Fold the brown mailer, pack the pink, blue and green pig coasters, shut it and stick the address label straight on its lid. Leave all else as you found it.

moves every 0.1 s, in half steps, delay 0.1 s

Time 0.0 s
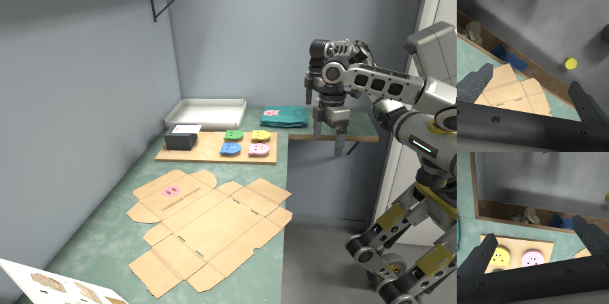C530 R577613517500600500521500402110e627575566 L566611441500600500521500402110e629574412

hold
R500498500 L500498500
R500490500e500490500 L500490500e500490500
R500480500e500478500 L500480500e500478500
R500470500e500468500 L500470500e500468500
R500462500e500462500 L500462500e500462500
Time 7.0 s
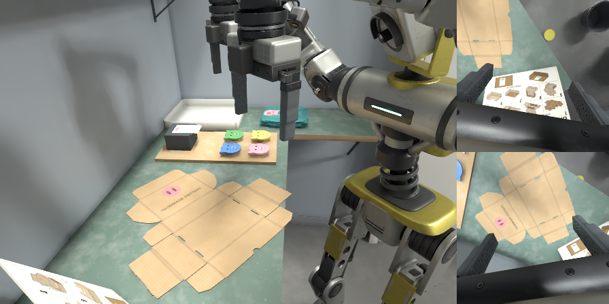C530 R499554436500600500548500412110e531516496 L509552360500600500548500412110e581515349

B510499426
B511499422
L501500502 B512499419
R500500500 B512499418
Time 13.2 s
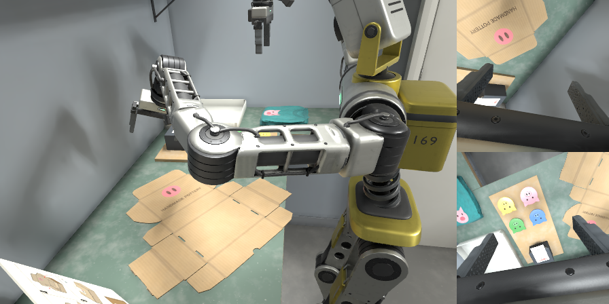C530 R527554511500600500469500405110e595516528 L445595437464589527408469477110e491564359

L535566413491450452500e506540473
L534556422491456459500e507536475
L533544433491464465500e508536479
L530534444491470471500e507530483
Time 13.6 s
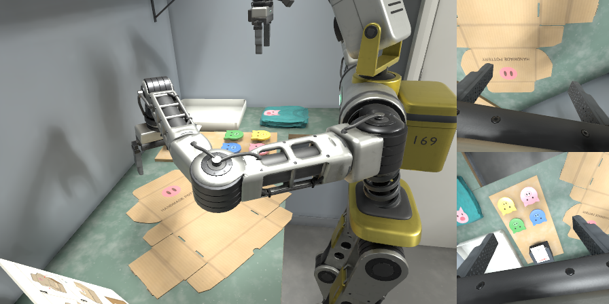C530 R527554511500600500469500405110e595517528 L452608419489599512416497446110e493573352

L527526453490476476500e506518486
L521520466492482482500e503512491
L514512477494488487500e504510492
L508506485496492493500
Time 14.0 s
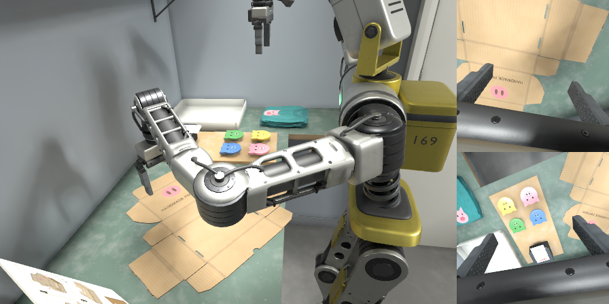C530 R527554511500600500469500405110e595517528 L457614410503600506426506433110e494578349

hold
L502500499500500500500
hold
hold
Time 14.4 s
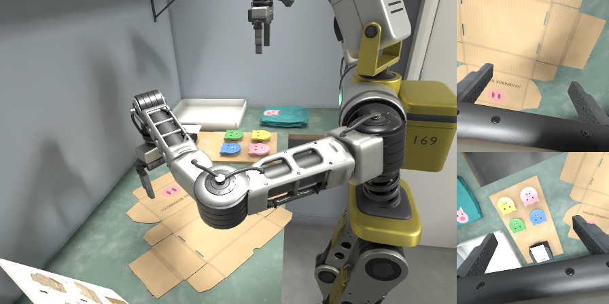C530 R527554511500600500469500405110e595516528 L458614409505600505428507431110e494579348

hold
R500500500500502500500
R500502500498504501500
R500502500495510504500
R500502500493516504500
R502504499489520506500
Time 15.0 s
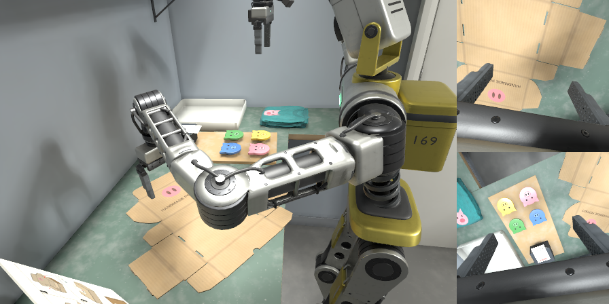C530 R527554511499600498466498406110e596517529 L458614409505600505428507431110e494579348

R502506499487526506500e521504506
R500506500483532506500
R500504500479536507500
R499504498477540507500e528512510
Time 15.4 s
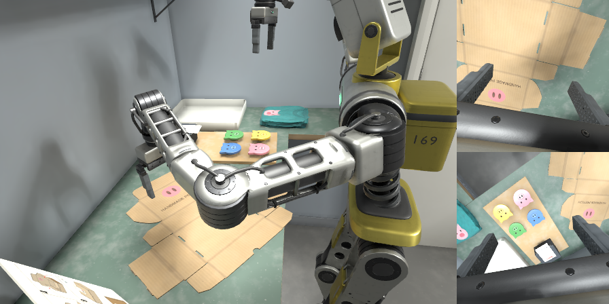C530 R528555511493599490449488415110e600518530 L458614409505600505428507431110e494578348

R499504498473546507500
R499504496468550504500e533516510
R496504495463554503500
R494502494460556500500 L498500501
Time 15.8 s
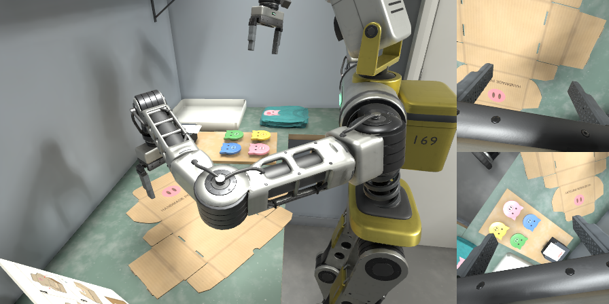C530 R527556510483595474426470440110e606522533 L458614409505600505428507431110e494579348

R492498494453558498500e535526516
R489496493448562496500e536528514
R489492491443564493500e537534516
R487490492438562489500e533542519
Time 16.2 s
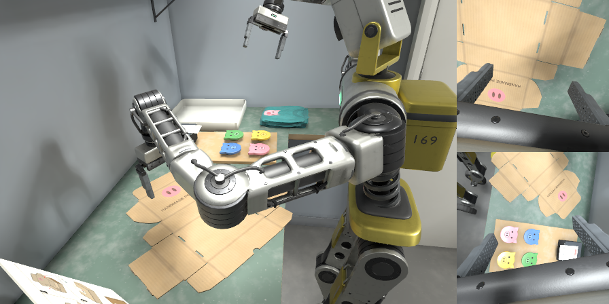C530 R526556509467583454410459490110e614527536 L458614409505600505428507431110e494578349

R483488493430562485500e531544517
R481486493424560478500
R482482495418556474500
R480480496415552471500e521554520
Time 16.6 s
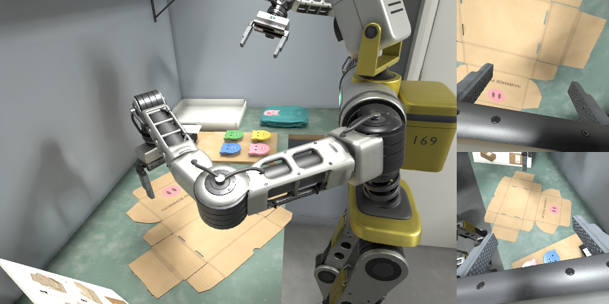C530 R522554507450559437415479548110e620536540 L458614409505600505428507431110e494579349

R476480497409548466500e517556520
R475478500404542462500e510556518
R473480502400536457500e506558517
R470480503395530454500e499558517
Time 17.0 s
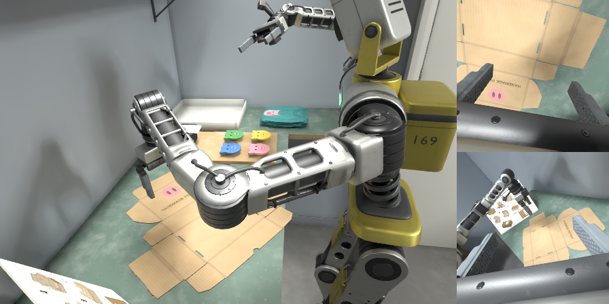C530 R517549507435526428440540569110e624547544 L458614409505600505428507431110e494579349

R465482507392526453500e493560517
R461486510389520450500e488560516
R456490512384514447500e476560516
R447498513379508444500e468558517
